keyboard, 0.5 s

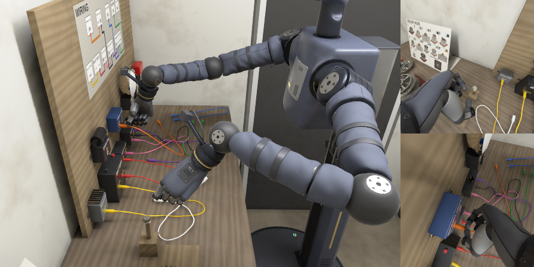R -260 591 1041, -45 73 -51, 1 57 82, 0, tips 17 37 106, 20 53 109, 7 45 63, -10 43 56, -22 41 51. L -75 549 642, -27 85 46, 68 -17 72, 11, tips 18 -29 106, 18 -65 108, 6 -43 74, -10 -40 66, -21 -39 60. Base. Camera 781, 1 51 86, 100 -1 0

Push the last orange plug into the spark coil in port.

R> z12 thumb 0 -11 2 index -2 16 0 middle 0 -2 6 ring 0 -2 4 little 0 0 2
